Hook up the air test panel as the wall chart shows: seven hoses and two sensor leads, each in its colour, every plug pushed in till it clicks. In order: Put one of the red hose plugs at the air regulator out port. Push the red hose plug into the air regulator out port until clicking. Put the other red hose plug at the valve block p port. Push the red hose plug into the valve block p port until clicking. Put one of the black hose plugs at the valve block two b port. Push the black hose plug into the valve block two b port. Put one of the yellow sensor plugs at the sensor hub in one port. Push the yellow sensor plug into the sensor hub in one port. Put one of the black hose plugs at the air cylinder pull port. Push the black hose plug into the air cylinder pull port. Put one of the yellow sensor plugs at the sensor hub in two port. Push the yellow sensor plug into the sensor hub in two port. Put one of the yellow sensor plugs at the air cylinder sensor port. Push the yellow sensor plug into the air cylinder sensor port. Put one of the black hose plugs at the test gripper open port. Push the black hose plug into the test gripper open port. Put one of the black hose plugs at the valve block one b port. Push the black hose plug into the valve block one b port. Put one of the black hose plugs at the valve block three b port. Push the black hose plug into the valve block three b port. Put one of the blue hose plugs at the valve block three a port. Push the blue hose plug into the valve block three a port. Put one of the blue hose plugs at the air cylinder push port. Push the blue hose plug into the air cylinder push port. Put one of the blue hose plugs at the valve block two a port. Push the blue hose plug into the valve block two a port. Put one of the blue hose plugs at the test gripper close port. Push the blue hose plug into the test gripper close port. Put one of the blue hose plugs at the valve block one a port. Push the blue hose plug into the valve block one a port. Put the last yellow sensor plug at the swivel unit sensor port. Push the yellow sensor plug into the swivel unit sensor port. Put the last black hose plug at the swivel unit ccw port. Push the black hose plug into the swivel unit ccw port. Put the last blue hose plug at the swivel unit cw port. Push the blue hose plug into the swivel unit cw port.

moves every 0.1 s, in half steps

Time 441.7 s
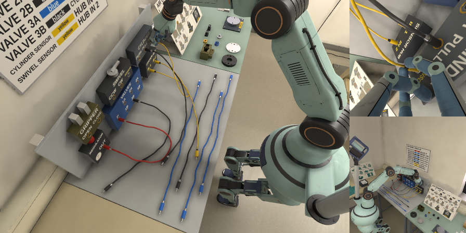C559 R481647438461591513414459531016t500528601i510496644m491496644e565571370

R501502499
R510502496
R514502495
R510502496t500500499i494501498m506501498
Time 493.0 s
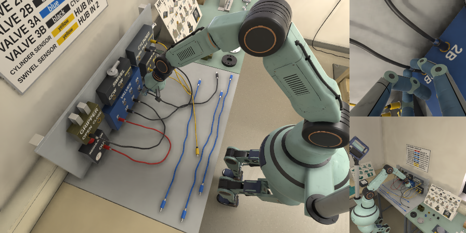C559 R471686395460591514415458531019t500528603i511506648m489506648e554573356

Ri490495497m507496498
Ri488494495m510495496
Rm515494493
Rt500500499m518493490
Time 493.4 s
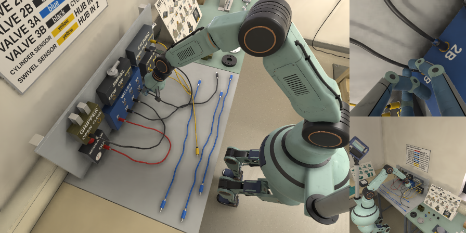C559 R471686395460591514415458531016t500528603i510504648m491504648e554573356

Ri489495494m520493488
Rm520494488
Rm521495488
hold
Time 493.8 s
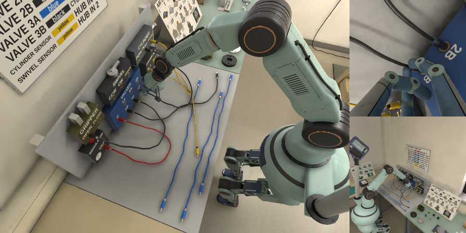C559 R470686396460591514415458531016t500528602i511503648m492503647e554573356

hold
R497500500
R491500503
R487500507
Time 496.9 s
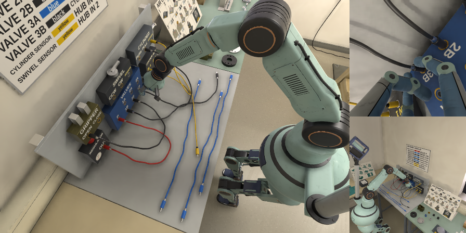C559 R470685396461591514415458531032t500529602i519510647m481511647e554573356

hold
R507478499
R514454495500502500500
R522432491500508500500
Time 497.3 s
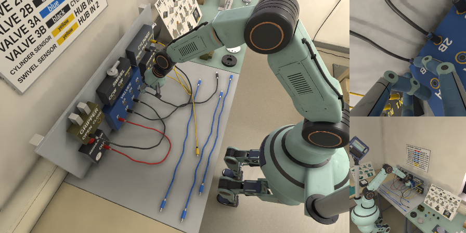C559 R472679395461591515415458532031t500529603i518510647m481511647e557570355

R524422488499516499500
R527414488499526499500
R530412488499532496500
R533412488499536496500
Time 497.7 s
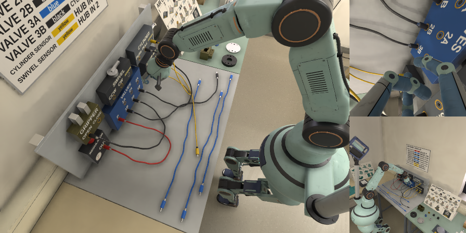C559 R478660393465591521422459548031t500528603i518510647m481511647e566559349

R539416489500538497500
R551426488499538499500
R566438488497538497500
R580460492497538497500
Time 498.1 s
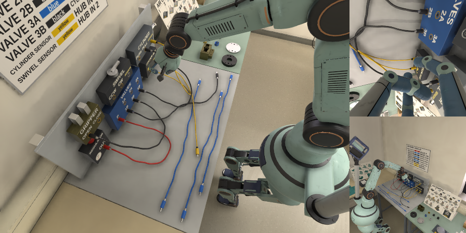C559 R491645391473592529439461569031t500529603i518510647m481511647e578550342

R587482493497538497500
R589504496497536497500
R588522497497536497500
R585534500497538497500
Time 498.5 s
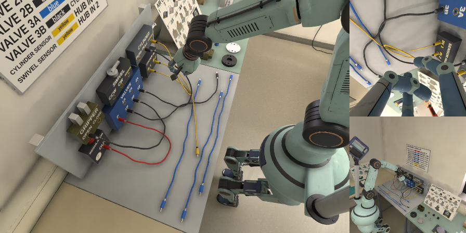C559 R511647390483593533460463584031t500528603i518510647m481511647e588545338

R582540500497538497500
R582544500497536497500
R581544501499536499500
R582544503499538499500
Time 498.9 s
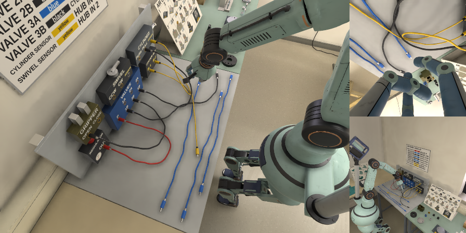C559 R529656391493593535484464592031t500528603i518510647m481511647e592544337

R579546503499536499500
R578550504497536500500
R578552507496538498500
R573556511496538498500
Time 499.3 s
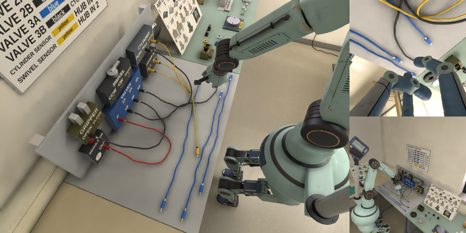C559 R546667392503594533510467594031t500529603i518510647m481511647e593544338

R567560514497536500500
R556558516500532500500
R545554516500528500500
R532544514499516499500
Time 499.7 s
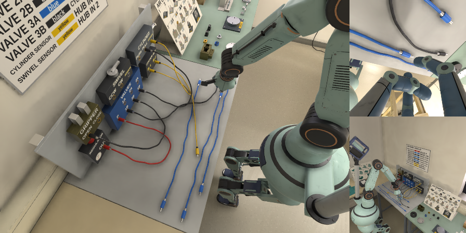C559 R558680396510595531531468589031t500528603i518510647m481511647e587547344

R521532511
R511518506
hold
hold
hold
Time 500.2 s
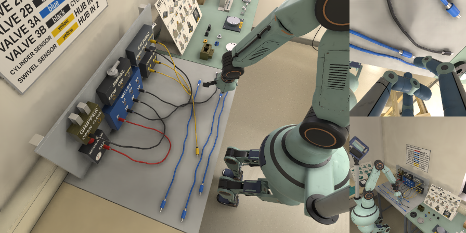C559 R560683397511595530531468589031t500529603i518510647m481511647e584549347

R492516500500504500500
R486532499500508500500
R489540500
R493540498
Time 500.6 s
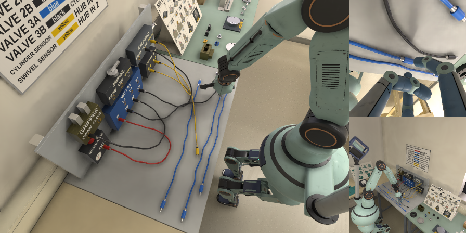C559 R558688397513595530534468588031t500528603i518510647m481511647e579552350

R496532498
R497522500
R499514501
R499508501
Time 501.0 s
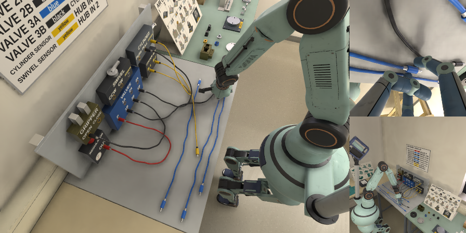C559 R557694397512595530534468588031t500528603i518510647m481511647e575555353

R500504500m501499500
hold
hold
Ri495497500m505497500
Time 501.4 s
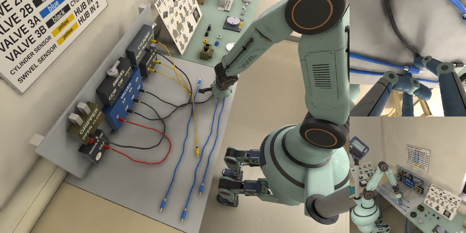C559 R557694397512595530534468588031t500529603i518510647m482510647e575555354

Ri483491492m516491492
Ri482490490m518490490
Ri483490489m517490489
Ri482493488m518493488
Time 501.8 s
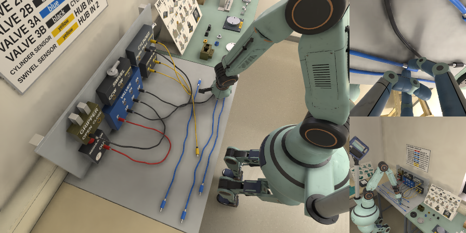C559 R557694397512595530534468588018t500528603i511502643m489503643e575555354

Ri481496489m518495489
Rm518497489
hold
Rt500500498
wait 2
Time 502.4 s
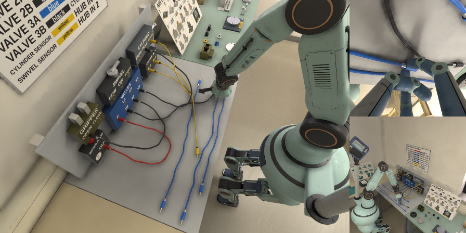C559 R557694397512595530534468588018t500528601i511501643m489501643e575555354

hold
R500478500
R500454500500498500500
R493438496501486501500
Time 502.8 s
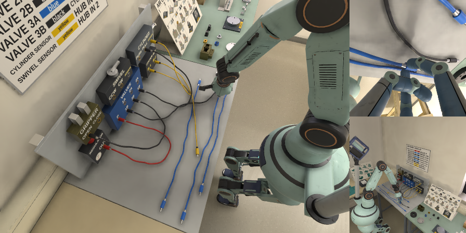C559 R557688397511595530533467589018t500528601i511501643m489501643e578553351

R486432491500474500500
R472434485500466500500
R461440482500464500500
R450448476500462500500
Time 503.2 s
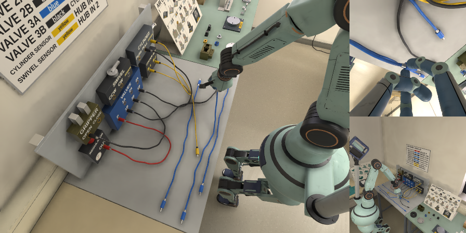C559 R550674393503594533510467594018t500528601i511501643m489501643e589546342

R444456473499462499500
R440466471499462499500
R436474472500462500500
R432476474500460500500
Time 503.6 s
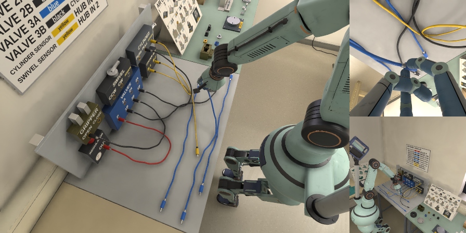C559 R536667387494594532482467593018t500528601i511501643m489501643e592544337

R430480478499462501500
R428484485499462501500
R428486490500462500500
R427488497500462500500
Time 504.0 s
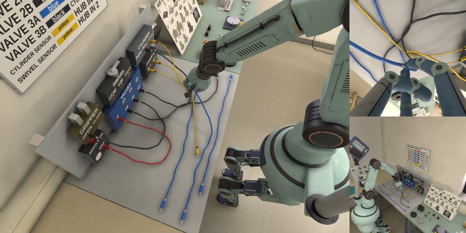C559 R521663383486595529456468584018t500528601i511501643m489501643e589545338

R425490502499462501500
R425494510499462501500
R426496514500460500500
R424498519500460500500
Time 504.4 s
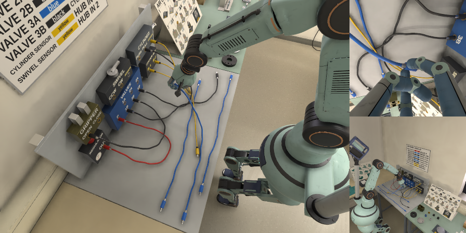C559 R504662385478595523434468568018t500528601i511501643m489501643e581549341

R427500521500462503500
R427502524500462503500
R428504526500460500500
R428508526500460500500
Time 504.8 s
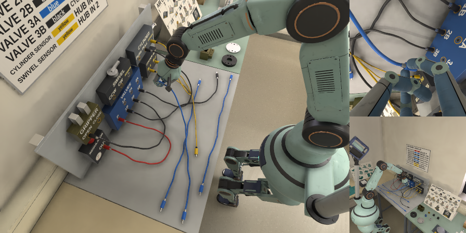C559 R488662390472595515417468546018t500528601i511501643m489501643e572555347

R428512526501464501500
R430520524501474501500
R436530522501486501500
R454534515
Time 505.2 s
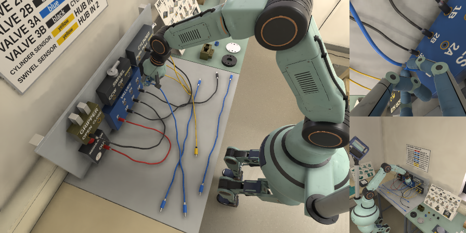C559 R473668395470595511411468532018t500528601i511501643m489501643e561565353

R474530508
R489518502
R499506501499500501500
hold
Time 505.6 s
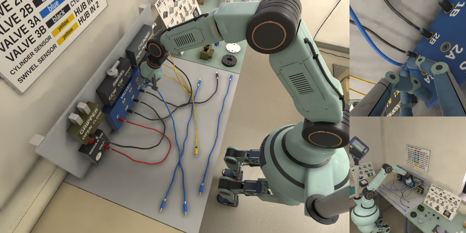C559 R471671395470595511411468532018t500528601i511501643m489501643e557569354

R500500500
hold
hold
hold
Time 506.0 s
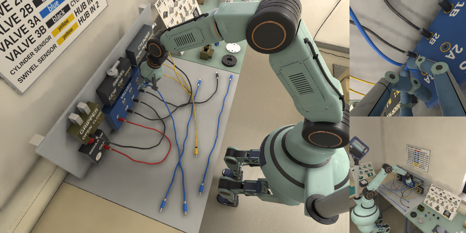C559 R471671395469595511411468532018t500528601i511501643m489501643e557569354

hold
R499500501
R494500503
R490498504
R489498502
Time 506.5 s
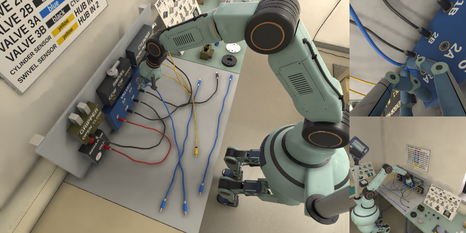C559 R470671396469595511411468532018t500528601i511501643m489501643e557570355

R489500502
R490500504
R490500504
R490500504501500501500
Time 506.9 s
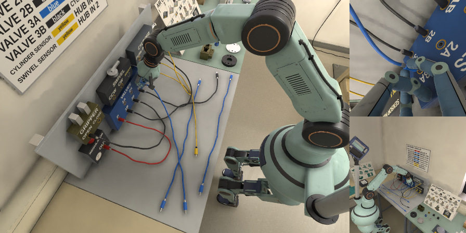C559 R467671396470595510411468532018t500528601i511500643m489500643e555571355

R490500504503500503500
R490500504504500507500
R490500504504500510500
R494500503504500510500
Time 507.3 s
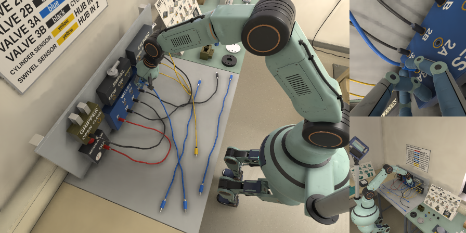C559 R466671397466593512412464531018t500528601i511497642m488498642e556571355

R501500501503500509500
R506500497503500509500
R506500497
hold
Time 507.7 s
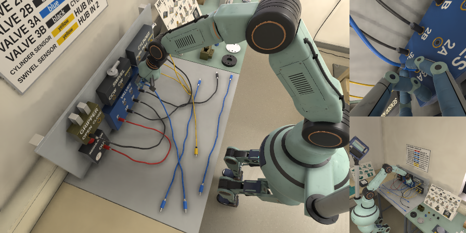C559 R466671397461591514414458531018t500528601i511499642m488499642e557569354

hold
hold
Rt500500501i498502497m503502497
Rt500500502i508505499m492505499
Rt500500499i509505499m491505499
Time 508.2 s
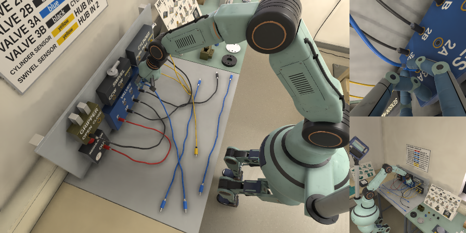C559 R467671397461591514414458531019t500528602i512501641m488501641e557569354

Ri509504498m491504498
Ri505505503m495505503
Ri500505504m501504504
Rt500500501i496503503m505502503
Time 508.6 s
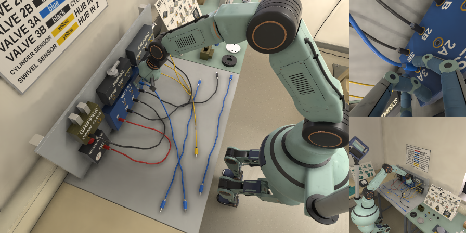C559 R467671397461591514414458531032t500528600i520507643m479508643e558569354

Rt500500502i497502503m504501503
Ri498501502m502501502
hold
hold
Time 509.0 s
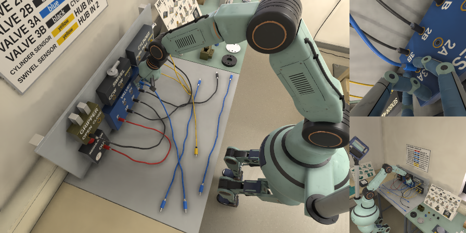C559 R467671397461591514414458531029t500528602i517509646m483509646e558569354

R510504496m500500501
R520506492
R520504492
R514502495
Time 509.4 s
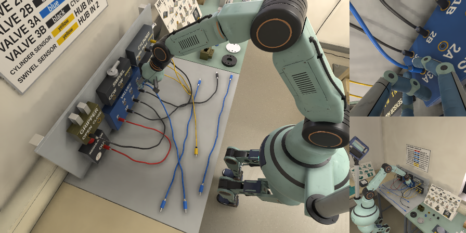C559 R470672395461591514415458531029t500528602i517509646m483509647e559567353

R507502499
hold
hold
hold
Ri490495500m511494499
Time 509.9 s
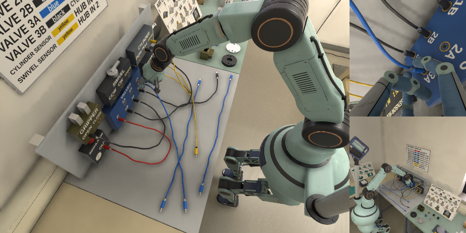C559 R471672395461591514414458531028t500528602i517509646m483509647e560566353

hold
Ri490494499m510495499
Ri492495498m507497498
Ri487494495m510495496
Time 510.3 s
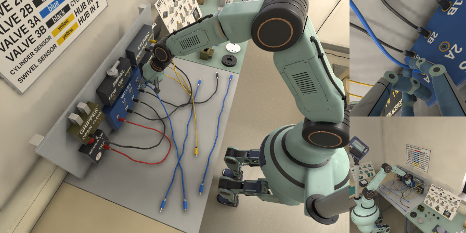C559 R471672395461591514414458531018t500528602i510505648m490504648e560566353

Ri487494494m514494493
Rm517494490
Rm520494488
Rt500500499m521495488
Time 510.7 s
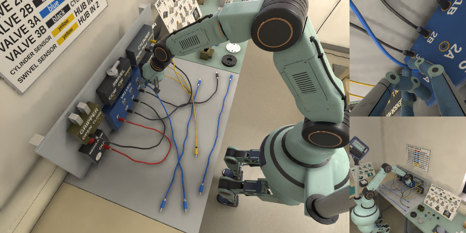C559 R470672396461591514415458531016t500528602i510503648m492503647e560567353

Rt500500498m521496487
hold
hold
R497502500
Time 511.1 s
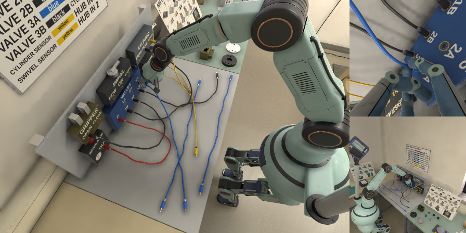C559 R470672396461591514415458531016t500528600i510503648m493503647e560567353

R491500503
R487500507
R483500508
R478500509
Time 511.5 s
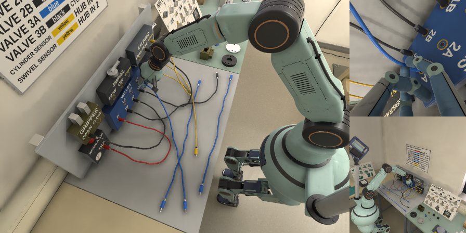C559 R469672396461591514414459531016t500528600i511496646m494497644e558568354

R476498509
R477500508m502514503
R479500506m498519506
R480500508m494522508
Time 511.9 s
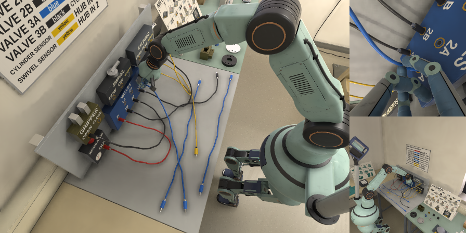C559 R467671397462591514414459531019t500528600i510491645m493492642e557570355

R478502509m492523508
Rt500500501m491524509
R483502508t500500502m490524509
R491502505
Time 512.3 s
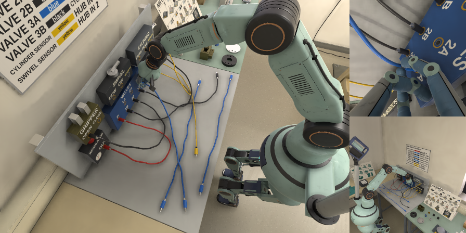C559 R466671397462591514414459531022t500528601i507490643m485501648e557570355

R500502503
R517502498m514496495
R524500497m513490494
R518500499t500500499m515487492
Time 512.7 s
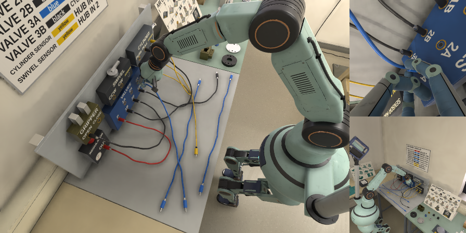C559 R469671396461591514415458531020t500528602i507498646m486511650e558568354

Rt500500498m516485490
Rm516485489
R500500500500500500500m516486489
Rt500500501m518491488
